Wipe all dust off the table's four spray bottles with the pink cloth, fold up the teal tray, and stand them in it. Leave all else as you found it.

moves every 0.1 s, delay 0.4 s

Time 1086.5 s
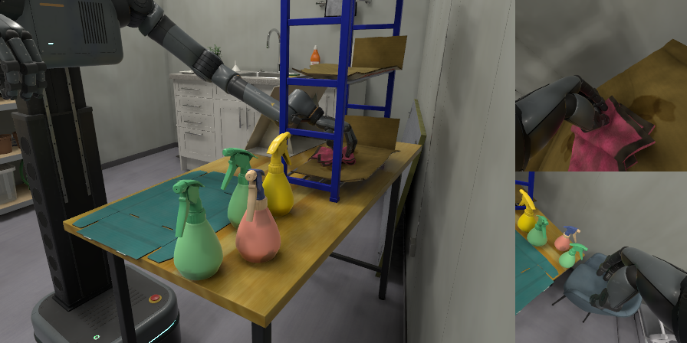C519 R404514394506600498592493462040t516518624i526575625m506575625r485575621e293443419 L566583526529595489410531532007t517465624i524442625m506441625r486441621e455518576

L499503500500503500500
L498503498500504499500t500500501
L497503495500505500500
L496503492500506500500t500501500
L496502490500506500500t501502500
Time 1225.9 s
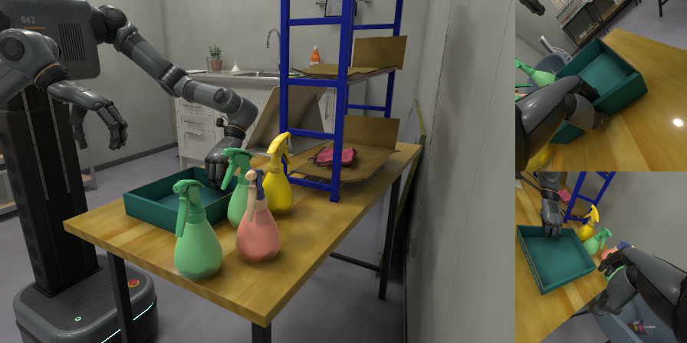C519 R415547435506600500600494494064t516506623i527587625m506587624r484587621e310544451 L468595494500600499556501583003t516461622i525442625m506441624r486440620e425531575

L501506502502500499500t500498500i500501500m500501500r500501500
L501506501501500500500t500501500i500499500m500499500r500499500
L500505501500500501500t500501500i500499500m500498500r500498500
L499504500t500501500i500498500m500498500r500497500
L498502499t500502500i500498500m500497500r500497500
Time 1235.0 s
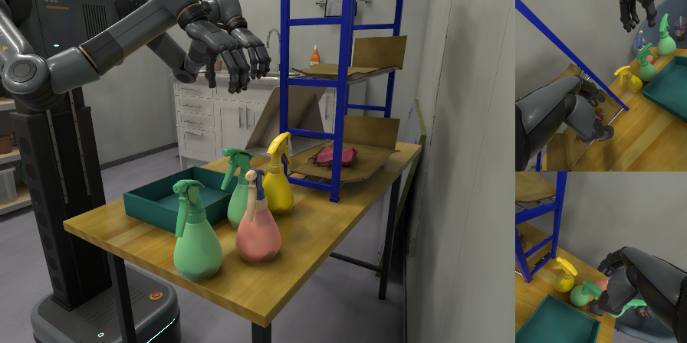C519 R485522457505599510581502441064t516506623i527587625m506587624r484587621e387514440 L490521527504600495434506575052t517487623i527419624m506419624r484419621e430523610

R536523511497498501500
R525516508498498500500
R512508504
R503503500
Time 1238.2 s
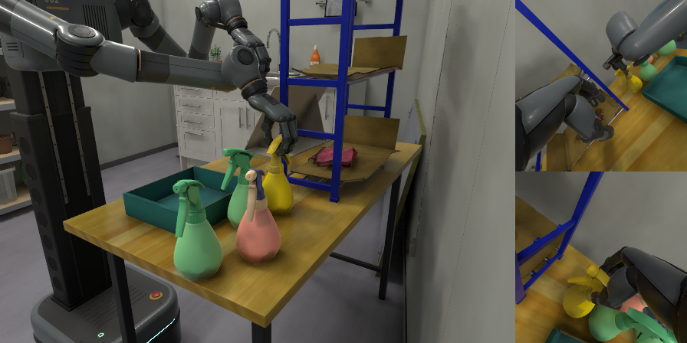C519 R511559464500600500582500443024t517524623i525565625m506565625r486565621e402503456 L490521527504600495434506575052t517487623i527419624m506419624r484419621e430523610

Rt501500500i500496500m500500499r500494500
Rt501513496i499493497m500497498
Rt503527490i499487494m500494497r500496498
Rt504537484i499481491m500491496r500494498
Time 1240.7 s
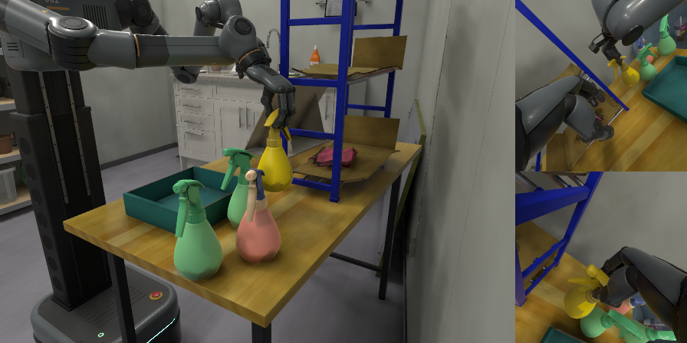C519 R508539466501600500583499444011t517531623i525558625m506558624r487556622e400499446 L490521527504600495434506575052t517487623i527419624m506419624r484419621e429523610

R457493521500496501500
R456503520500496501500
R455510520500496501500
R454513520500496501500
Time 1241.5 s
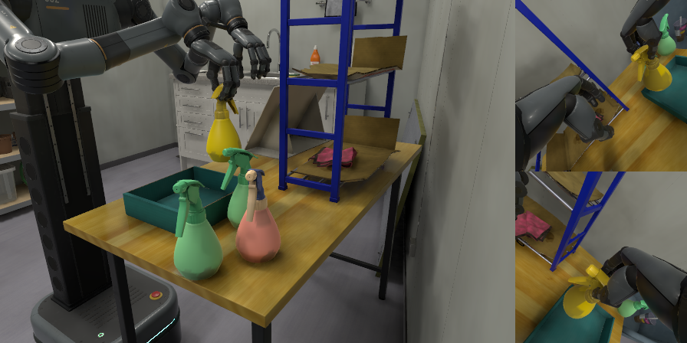C519 R474529482502600500589499454011t517531623i524558625m506558624r487556622e387510435 L490521527504600495434506575052t517487623i527419624m506419624r484419621e429523610

R486505506500499501500
hold
hold
R500499501
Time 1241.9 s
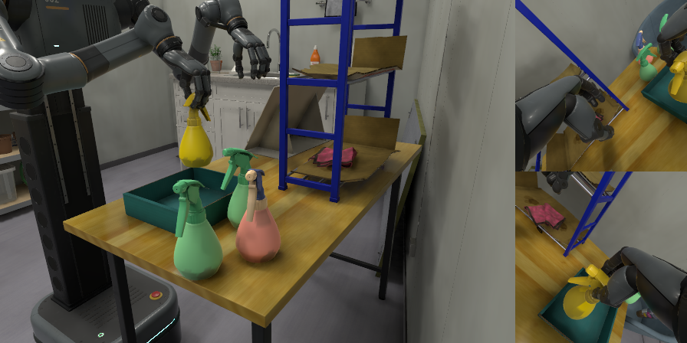C519 R455536490501600500591499458011t517531623i525558625m506558624r487556622e377517432 L490521527504600495434506575052t517487623i527419624m506419624r484419621e429523610

hold
hold
R499499500
hold
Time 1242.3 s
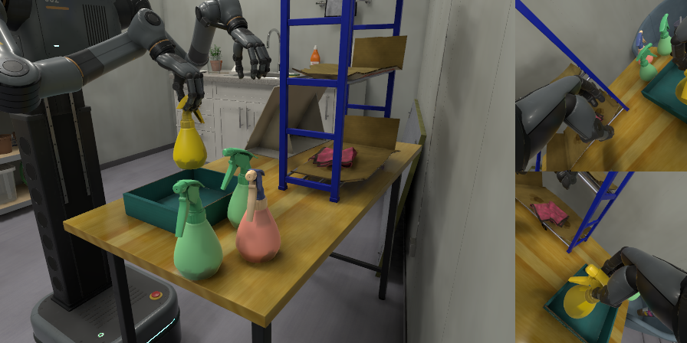C519 R453537491500600500591500459011t517531623i525558625m506557624r487555621e377518432 L490521527504600495434506575052t517487623i527419624m506419624r484419621e429523610

hold
hold
R501505499500499500500
R502512498501498500500
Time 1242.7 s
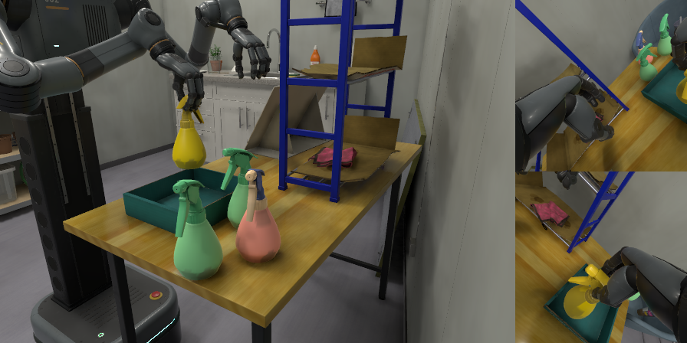C519 R453537491500600500591500459011t517531623i525558625m506557624r487555621e377518432 L490521527504600495434506575052t517487623i527419624m506419624r484419621e429523610

R502518497501497500500
R501520497501498499500
R500523498e491503496
R500524499
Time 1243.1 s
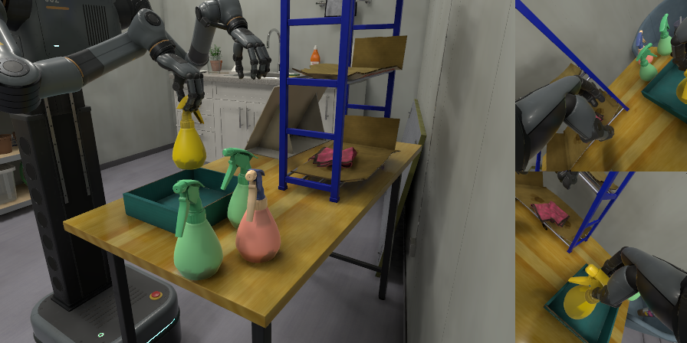C519 R453539491500600500592500460011t517531623i525558625m506557624r487555621e375518432 L490521527504600495434506575052t517487623i527419624m506419624r484419621e429523610

R500522499
R500520500
R499516500500499500500
R499511500
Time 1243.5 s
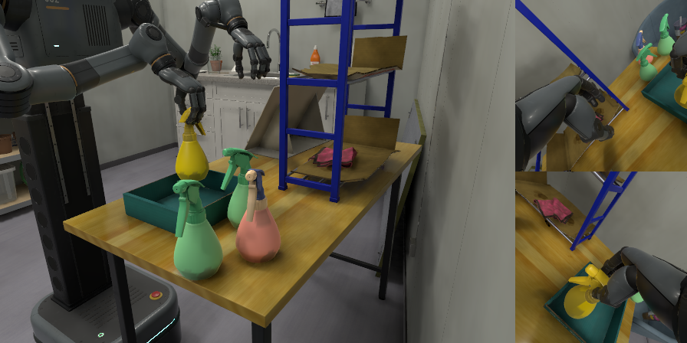C519 R454548490501600501592500462011t517531623i525558625m506557624r487555621e372520430 L490521527504600495434506575052t517487623i527419624m506419624r484419621e429523610

R500506500500500500500
R500504500
hold
hold
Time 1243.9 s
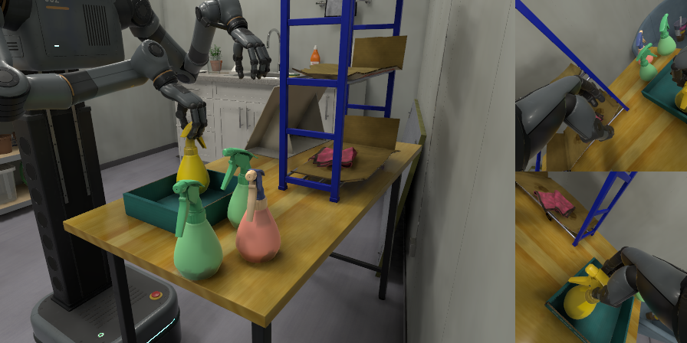C519 R454557490501600501593500463011t517531623i525558625m506557624r487555621e369522431 L490521527504600495434506575052t517487623i527419624m506419624r484419621e429523610

hold
hold
R500500500
R500501500
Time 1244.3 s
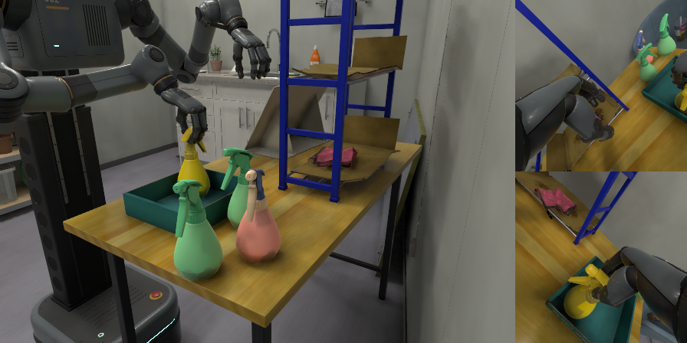C519 R454558490501600501593500462011t517531623i525558625m506557624r487555621e369522431 L490521527504600495434506575052t517487623i527419624m506419624r484419621e429523610

R499501501
R499501501t503534485m500490495r500496498
R500499500
hold
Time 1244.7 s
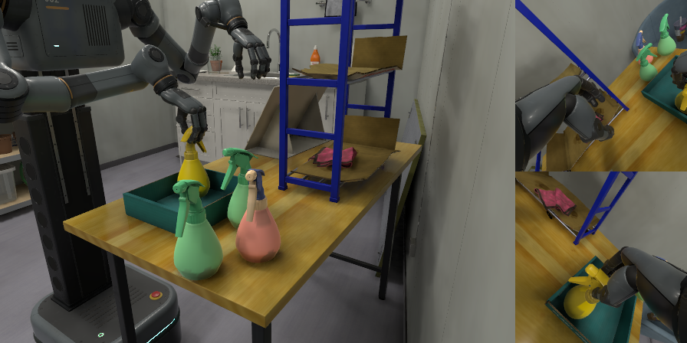C519 R454559489501600501593500462011t517531623i525558625m506557624r487555621e369522431 L490521527504600495434506575052t517487623i527419624m506419624r484419621e429523610

hold
hold
hold
hold
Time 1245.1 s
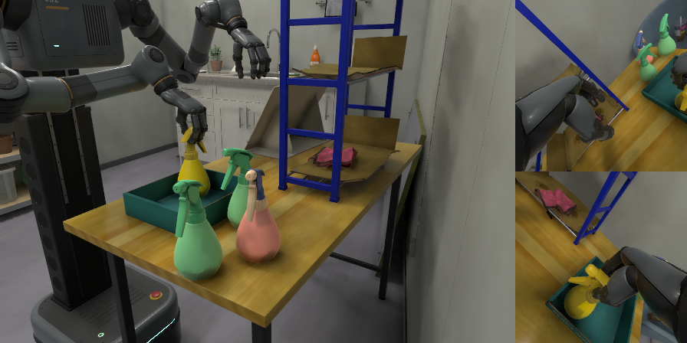C519 R454559490501600501593500462011t517531623i525558625m506557624r487555621e369522431 L490521527504600495434506575052t517487623i527419624m506419624r484419621e429523610

R499500500t502518494i499490496m500495498r500498499
Rt500501500i500499500m500499500r500499500
Rt500499500i500501500m500501500r500501500
Rt500499500i500502500m500502500r500502500
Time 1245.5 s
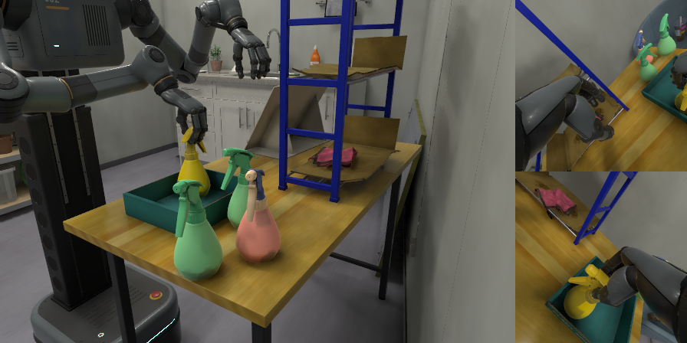C519 R454559490501600502593500462011t517531623i525558625m506557624r487555621e369522431 L490521527504600495434506575052t517487623i527419624m506419624r484419621e429523610

Rt500499500i500502500m500502500r500503500
Rt500498500i500502500m500503500r500503500
Rt500493500i501510500m500510500r499512500
Rt500489500i502517499m500515500r499515499
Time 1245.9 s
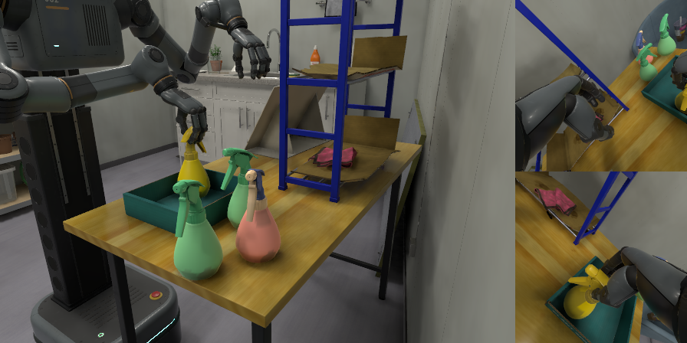C519 R454559490501600501593500462015t517528624i525560625m506559624r487556621e369522431 L490521527504600495434506575052t517487623i527419624m506419624r484419621e429523610

Rt500492500i501514499m500512500
Rt500496500i501506499m500506500r499507500
Ri500499500
hold
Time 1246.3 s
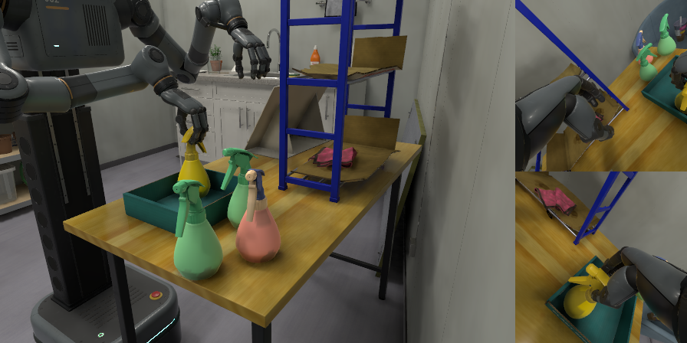C519 R454559490501600501593500462026t517524624i525567625m506566624r486565621e369522431 L490521527504600495434506575052t517487623i527419624m506419624r484419621e429523610

R500497500
R500494500t500501500
R500487500
R500479500
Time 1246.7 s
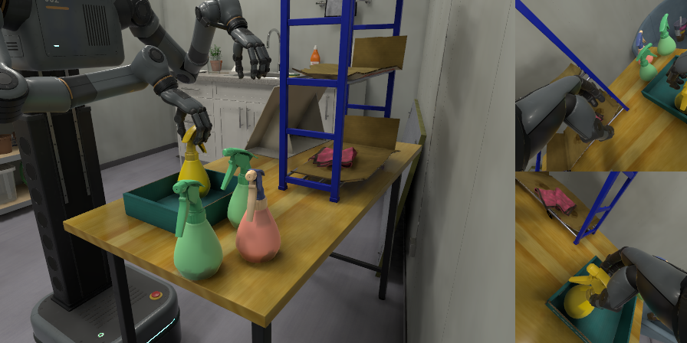C519 R454559490501600501593500462041t517518624i526576624m506575624r485574621e369522431 L490521527504600495434506575052t517487623i527419624m506419624r484419621e429523610

R500473500
R500470500
R500477500
R500489500
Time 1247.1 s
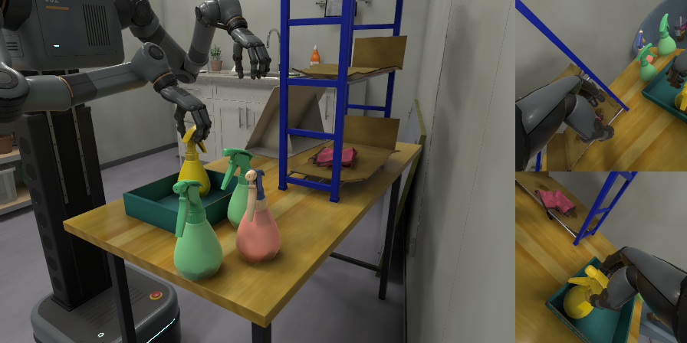C519 R454555490501600501593500462039t517519624i526575624m506575624r485575621e370521431 L490521527504600495434506575052t517487623i527419624m506419624r484419621e429523610

hold
hold
hold
R501498489502499503500t500494500i501506500m500506500r499506500
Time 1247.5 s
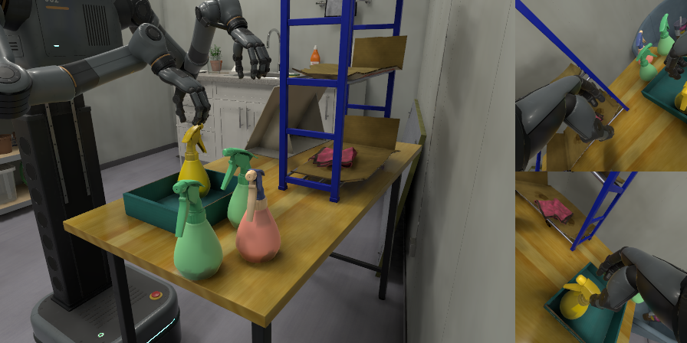C519 R454544490501600501593500462039t517519624i526575624m506575624r485575621e372520431 L490521527504600495434506575052t517487623i527419624m506419624r484419621e429523610

R502495475505498506500t500488500i501511500m500511500r499512500e492492485
R503492459507498509500t500488500i501511500m500511500r499512500
R504489448509497512500
R505489444510496513500
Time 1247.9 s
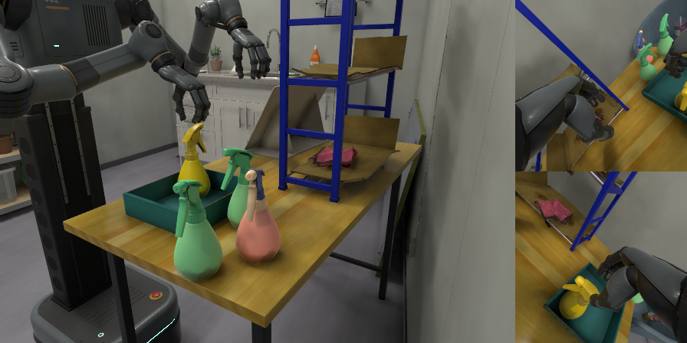C519 R454544489500600502593501463040t517519624i526575624m506575624r485575621e373520431 L490521527504600495434506575052t517487623i527419624m506419624r484419621e429523610

R505490445509496512500
R506492445508496509500
R506495446507496506500
R507499445506495501500
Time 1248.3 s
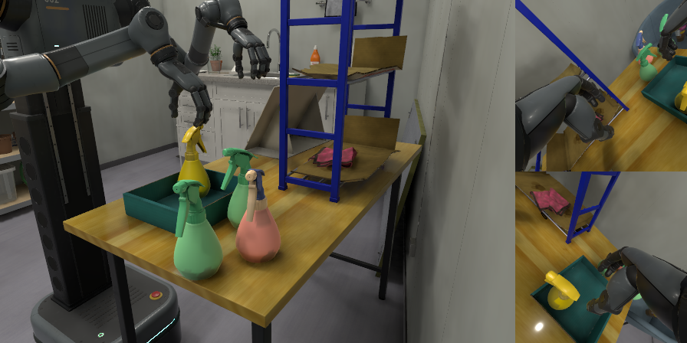C519 R455540468482597514593522469064t517506624i527586625m506587624r484587621e367514421 L490520527504600495434506575052t517487623i527419624m506419624r484419621e430523610

R509502445504495497500
R509503446502496494500
R510503446499496492500
R510503448495496491500
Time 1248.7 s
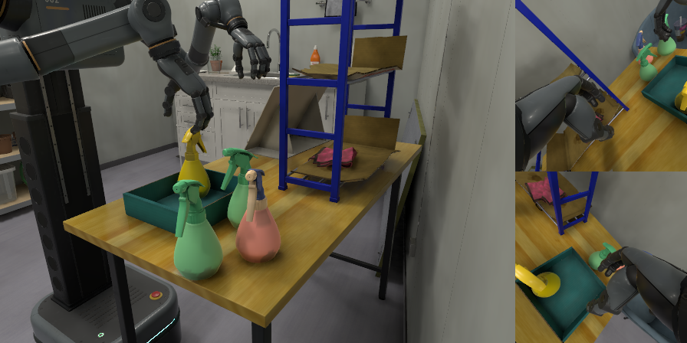C519 R458537445472593523592533478064t517506624i527587625m506587624r484588621e363509416 L490521527504600495434506575052t517487623i527419624m506419624r484419621e429523610

R511503447491498489500
R511502448488499488500
R510502452487499488500
R509501460488499490500
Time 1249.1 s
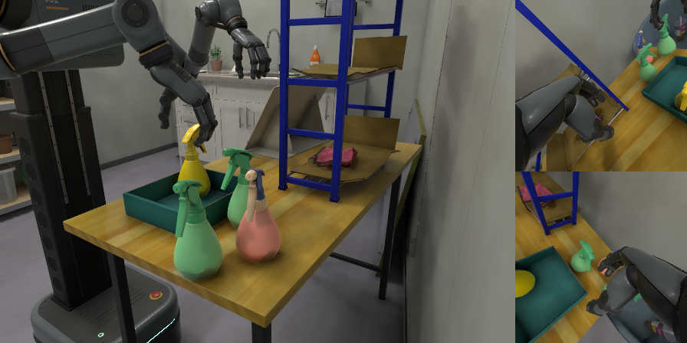C519 R463538422480596521596523485064t517506624i527587625m506587624r484588621e360506413 L490521527504600495434506575052t517487623i527419624m506419624r484419621e430523610

R506501471491499492500
R503501485495500496500
hold
hold
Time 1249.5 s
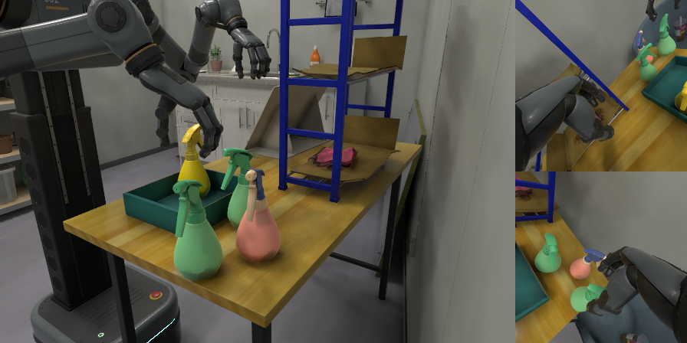C519 R467539403495600506599506484064t517506624i527587625m506587624r484588621e357506412 L490521527504600495434506575052t517487623i527419624m506419624r484419621e430523610

hold
hold
hold
R501501501
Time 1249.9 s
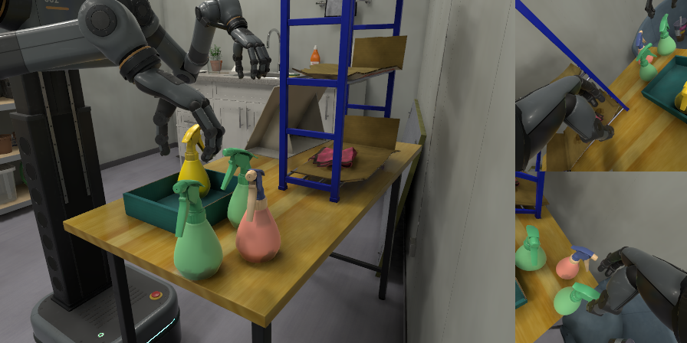C519 R469539397500600500599500484064t517506624i527587625m506587624r484588621e356506411 L490521527504600495434506575052t517487623i527419624m506419624r484419621e430523610

hold
hold
hold
R500507499t500505500i499494500m500495500r500495500
R501515498500501499500
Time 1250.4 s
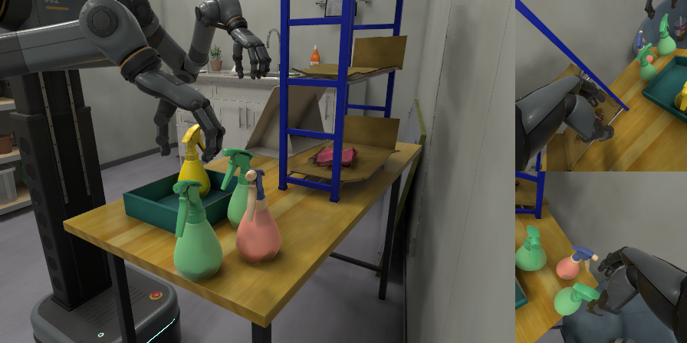C519 R469540397500600500599500484064t517506624i527587625m506587624r484588621e357506412 L490521527504600495434506575052t517487623i527419624m506419624r484419621e430523610

R502523499t500505500m500495500r500495500
R502526499t500504500i500495500m500495500r500495500
R501525500t500504500i500495500m500495500r500495500
R500523500500501500500t500504500i500495500m500495500r500495500
